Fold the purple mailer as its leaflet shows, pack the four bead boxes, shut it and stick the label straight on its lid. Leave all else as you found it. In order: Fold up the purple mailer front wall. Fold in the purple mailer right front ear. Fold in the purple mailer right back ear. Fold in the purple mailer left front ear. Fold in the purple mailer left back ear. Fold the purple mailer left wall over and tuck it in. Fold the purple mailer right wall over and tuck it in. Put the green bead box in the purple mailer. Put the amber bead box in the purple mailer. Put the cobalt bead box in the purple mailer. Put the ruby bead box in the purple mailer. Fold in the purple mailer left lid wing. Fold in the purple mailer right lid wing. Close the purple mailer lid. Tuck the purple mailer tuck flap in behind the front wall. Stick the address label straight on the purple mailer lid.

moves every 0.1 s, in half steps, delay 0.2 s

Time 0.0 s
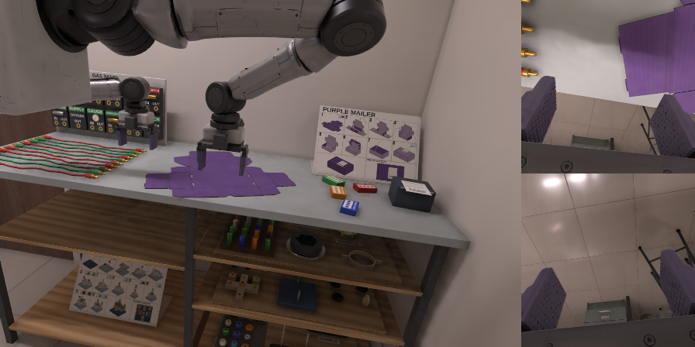C520 R481568433500600500599500489094e533478388 L406576493500600500599500489094e325536480

hold
B500497498
B500488491
B499475483
B499462475
B501452468
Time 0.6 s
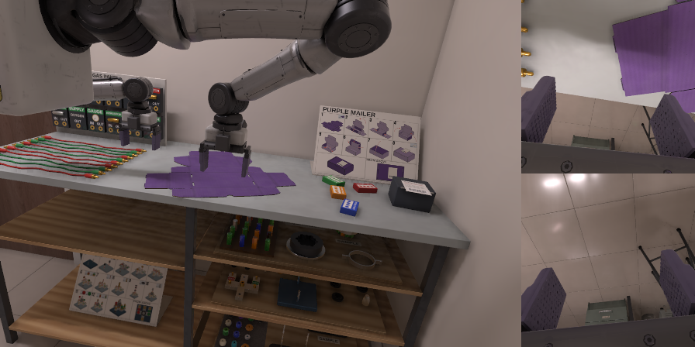C520 R484568431500600500599500487094e535478387 L410576492500600500599500488094e328536481

B502445463
B503440459
B505437457
B507437457
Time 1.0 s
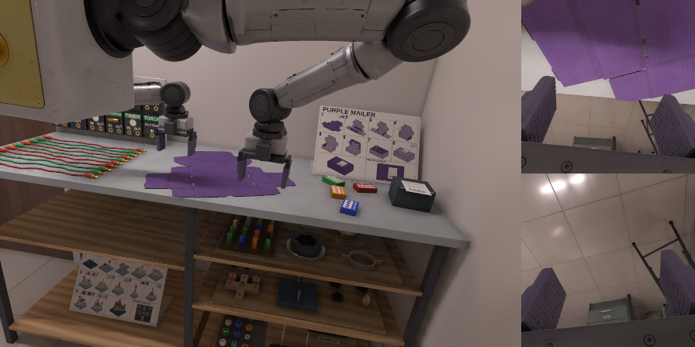C520 R511568418500600500597500478094e555478370 L443576486500600500597500477094e357536483

B509440459
B510446463
B510453468
B509463474
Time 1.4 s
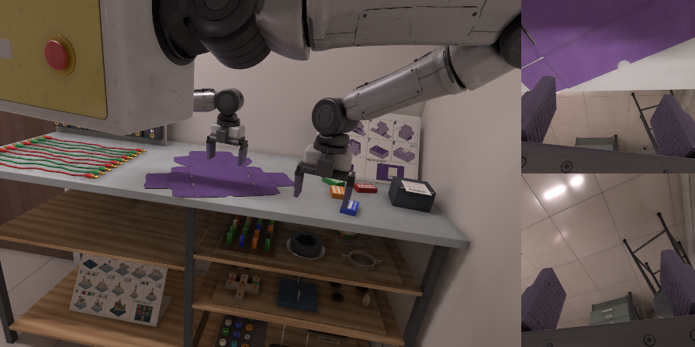C520 R542568400500600500594500465094e579478347 L484576476500600500594500465094e398536484

B507474481
B504486490
hold
hold
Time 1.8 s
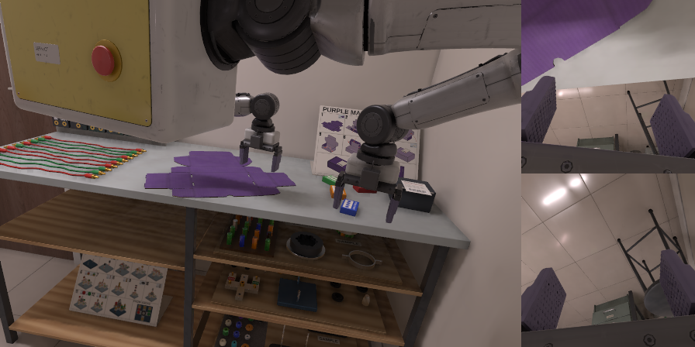C520 R559568390500600500591500458094e594478332 L507576470500600500591500458094e425536484

hold
hold
hold
hold
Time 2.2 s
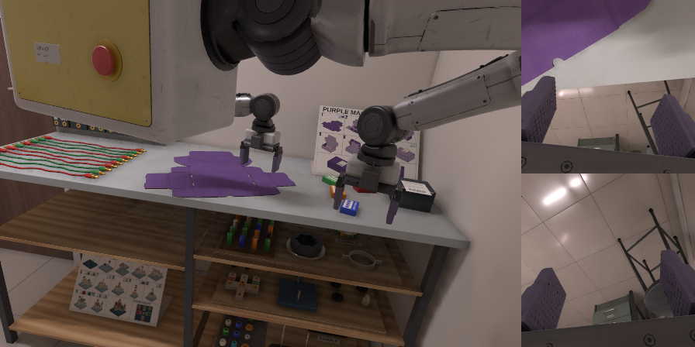C520 R559568390500600500591500458094e595478331 L506576470500600500591500458094e426536484

hold
L498500501
L495498507500502500500
L488496516502506499500
L478492530503512497500e473478521
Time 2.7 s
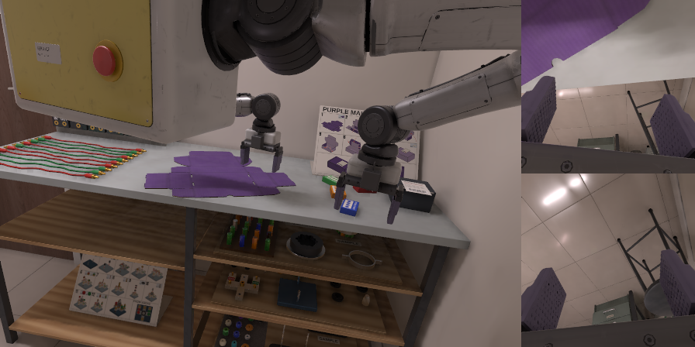C520 R559568390500600500591500458094e595478331 L506576471500600500591500458094e426536484

L466488543506516498500e461466531
L456484554506520498500e449458536
L448480559506524498500e438452538
L436474564507526496500e426444537
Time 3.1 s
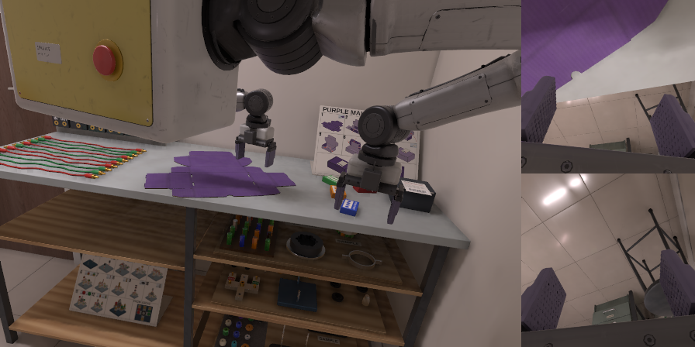C520 R559568390500600500591500458094e595478331 L500574478502600503586500449094e420532488

L426468567507528496500e415438534
L419462565506530498500e409430529
L413458562505530496500e402428521
L408454556506530495500e397426513
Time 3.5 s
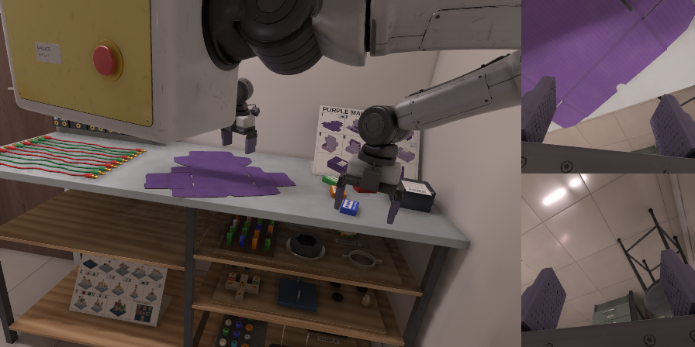C520 R559568390500600500591500458094e595478331 L486567492506600507574501433094e404520496

L406452547505530493500e393424502
L408452537505528493500e394430491
L411452529503526492500e398440480
L416454520505524490500e403442473
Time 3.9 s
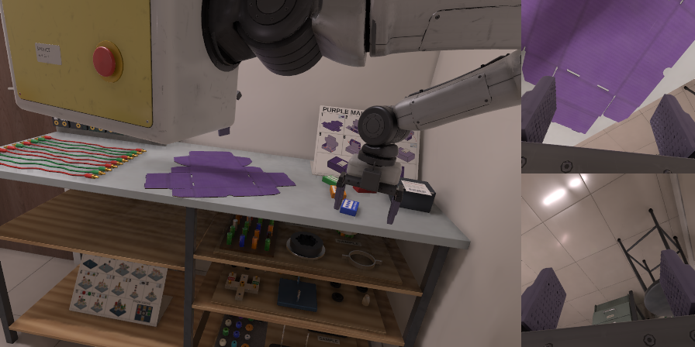C520 R559568390500600500591500458094e595478331 L465557504512599510556501417094e381504499

L423456512504522489500e407452466
L432460504504520489500e415462463
L442464497504518489500e426470464
L452472494504516489500e438476462
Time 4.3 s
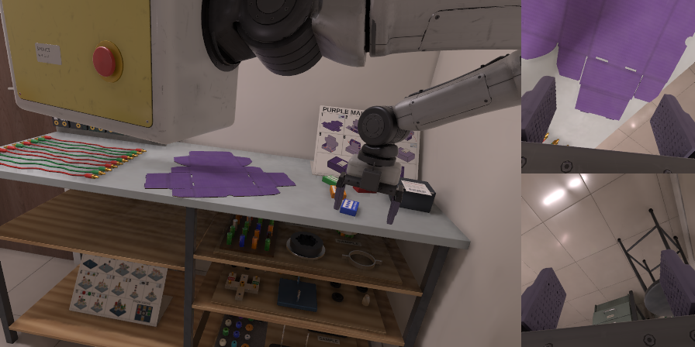C520 R559568390500600500591500458094e595478331 L447547507522597510541500409094e360491493

L462476493502512490500e447482466
L472482495502508493500e465488475
L482488494502506496500e477490483
L490494498502504496500e485494489
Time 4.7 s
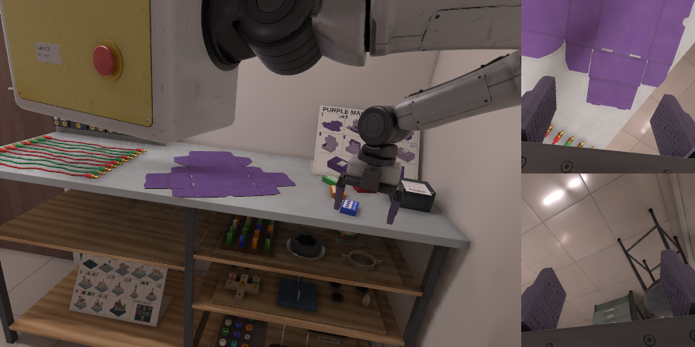C520 R559568390500600500591500458094e595478331 L438541506531595510531500405094e345486485

Le493500495
L500500500
hold
hold
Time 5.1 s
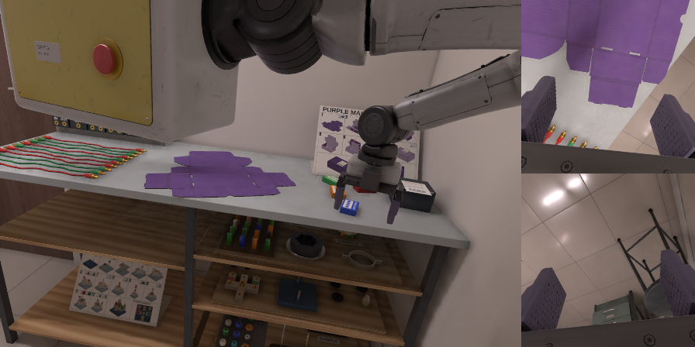C520 R559568390500600500591500458094e595478331 L436540506533594510528500404094e342484482

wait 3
R500502503501498502500e499506496
R501502504501496502500e498514491
R501502504501496502500e498516489
R501502507503494503500e497520487
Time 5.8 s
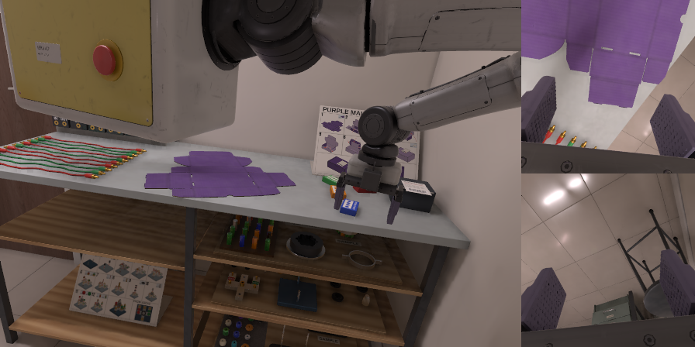C520 R559568391499600500591501459094e595479331 L436540506533594510528500404094e342485482

R499504508504492505500e495524488
R496506511504492505500
R496506514504490505500
R494506518504486507500
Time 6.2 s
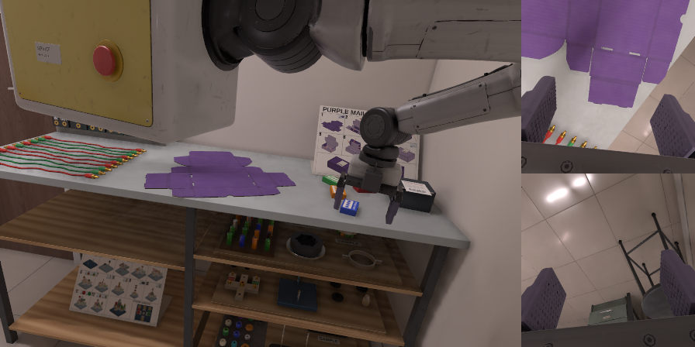C520 R559569392497600502593504464094e594483328 L436540505533594510528500404094e342485482

R491506521504484507500
R487506525507482508500e495550494 Le498500501
R484506530508480509500e497548500
R483506536508478509500e498550510
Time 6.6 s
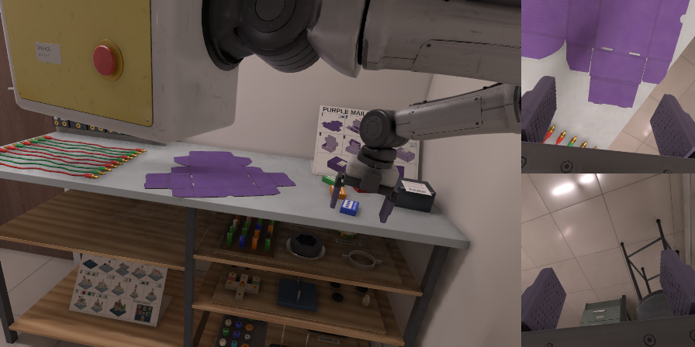C520 R557570396491600505596510475094e593491326 L436540505533594510528500404094e342485482

R480504541509474508500e500548518
R473504542509470508500e500554524
R471500546511468509500e499552533
R468498552511466509500e501548541
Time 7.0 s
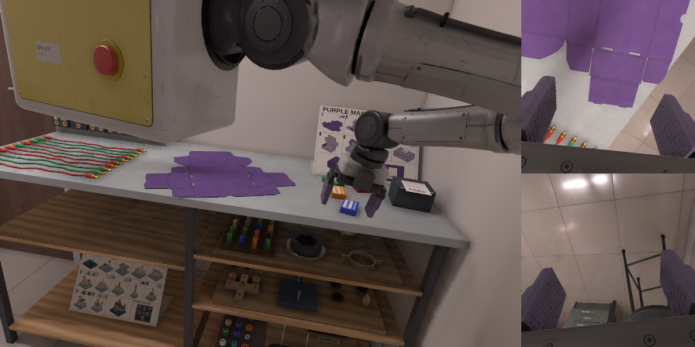C520 R553571404483598509598517494094e593502328 L436540505533594510528500404094e342484482

R466492556512462508500e502544548
R463490558512458505500e503542556
R460486558512456505500e503536564
R460482561514454504500e503526571
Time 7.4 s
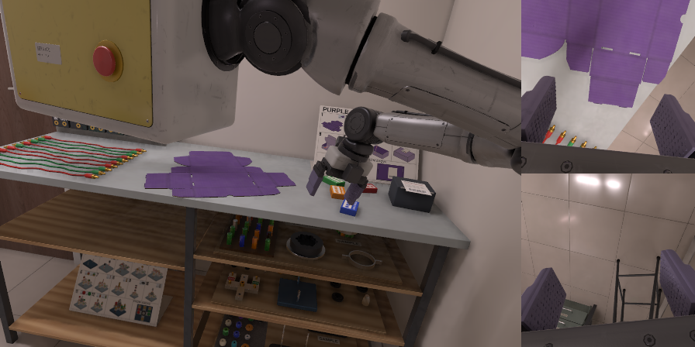C520 R546570416474596511595523523094e593513337 L436540506533594510528500404094e342484482

R460478558514454501500e502518575
R459476557513452499500e503510580
R461472555513450497500e501502584
R464470553512450495500e500494585
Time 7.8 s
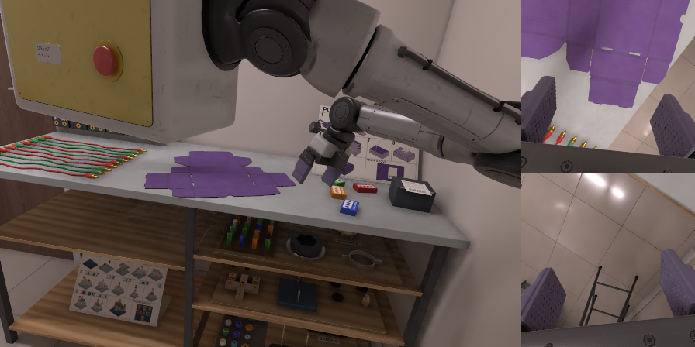C520 R537566429469594511580520556094e594519352 L436540505533594510528500404094e342484482

R465468549510450494500e498484584
R466466546511450491500e497476582
R470466542509452489500e494472579
R472466538508454488500e495462576
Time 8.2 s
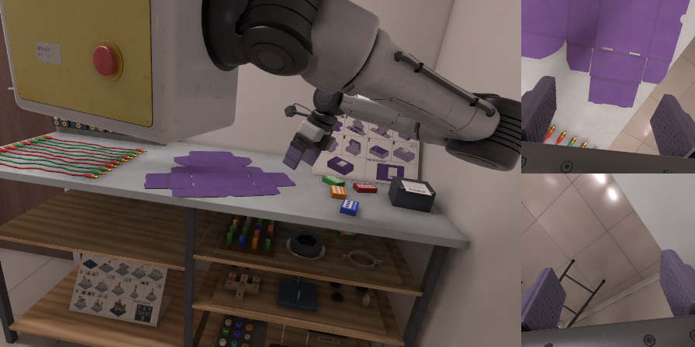C520 R529559440469595507553511584094e594518371 L436540506533594510528500404094e342484482

R476468534508456488500e492458570
R479468531507458486500e490456564
R483468526504460486500e489456557
R487470525504464486500e488452553
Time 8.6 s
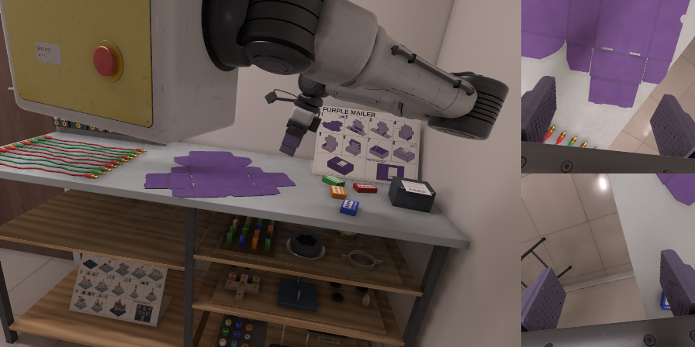C520 R523552448477597503521502598094e592510388 L436540506533594510528500404094e342484482

R489474520504468486500e487450549
R492474518503470485500e487452543
R495474515501474486500e486456536
R496478514501478489500e487464527
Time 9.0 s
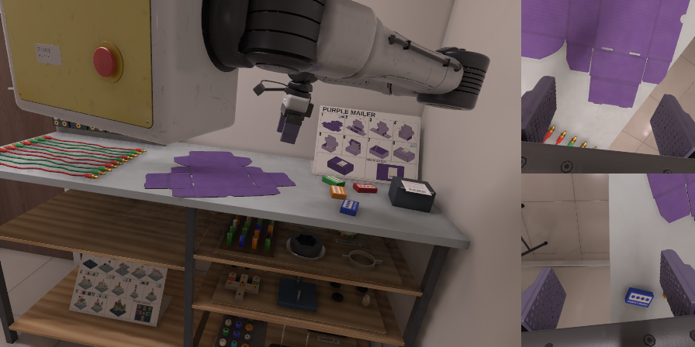C520 R520546453487599501494498600094e589500400 L436540506533594510528500404094e342484482

R498482513501480489500e488466523 Le503502500
R498486510501484492500e490472519
R500488506499488493500e493480514
R500490506500492494500e495484512
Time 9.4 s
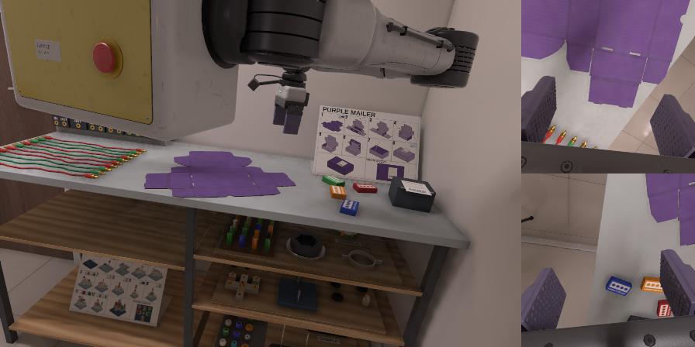C520 R520542456496600500477499597094e587491407 L436540506533594510528500404094e342484483

R500496503500494497500e497490505
R500496500
hold
hold
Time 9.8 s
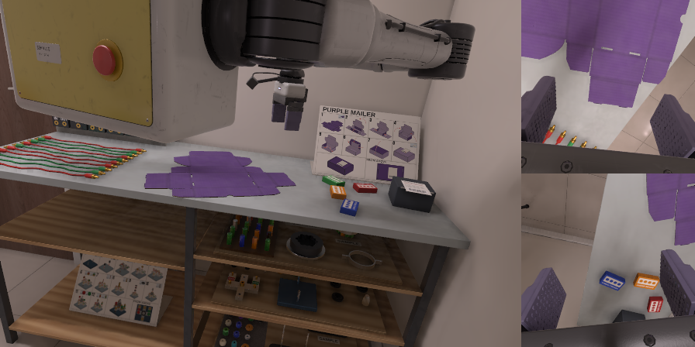C520 R519540457500600500471500596094e585487409 L436540505533594510528500404094e342485482

hold
R500506500e498506501 L500506500e500508500
R500520500e498520501 L500520500e500522500
R499536498e498534501 L500536500e500532500
R499546498e498542501 L499544498e502540499
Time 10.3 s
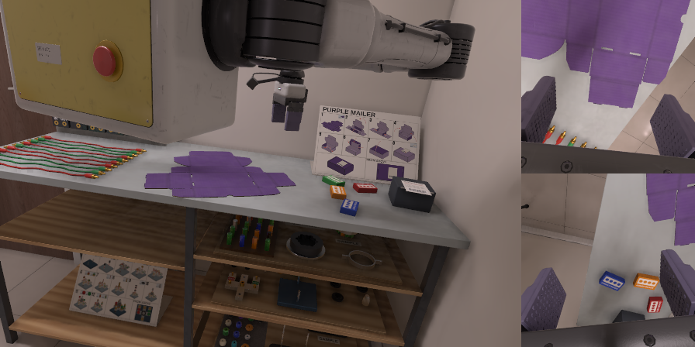C520 R520541457499600500471500596094e585487409 L436541506533594510528500404094e342485482

R500544500e498544501 L500542500e500546500
R501534502e498536501 L500534500e503542500
R500518500e498520501 L500518500e503524500
R500504500e498508501
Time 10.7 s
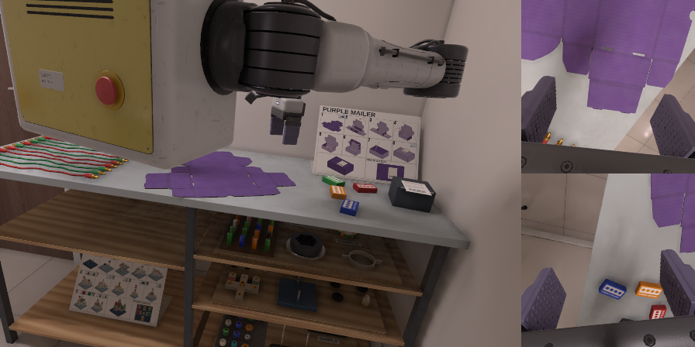C520 R519550457499600500471500596094e585496409 L436550505533594510528500404094e342494482

hold
hold
hold
R479522513502500499460 L526518512500500500492
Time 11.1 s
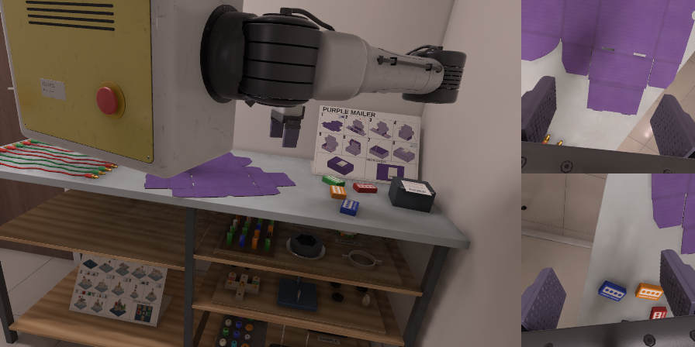C520 R519551457499600500471500596094e585499409 L436551506533594510528500404094e342496482

R458544525502502499460 L554536525
R452562531500502500460 L567554532
R455576528 L567566529
R463584521500500500460 L558576524
